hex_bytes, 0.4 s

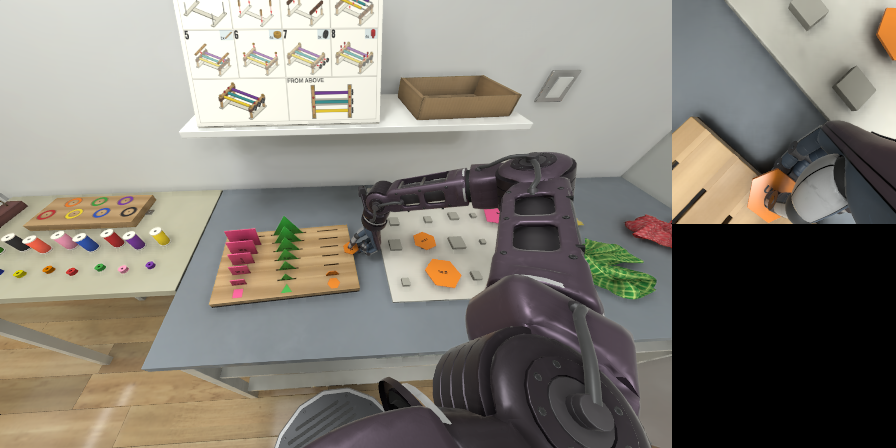R 52 532 402, -69 72 -10, 71 69 10, 4, tips 12 29 104, 20 46 105, 5 45 104, -8 34 54, -18 33 49. Base. Head -28 47. Camera 557, 0 73 68, 100 0 0

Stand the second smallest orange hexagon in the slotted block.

7FA7DE7CE800800800FFF8008417E37F87C77F47FC7CA7F28018007E280C8007E5800800800800800
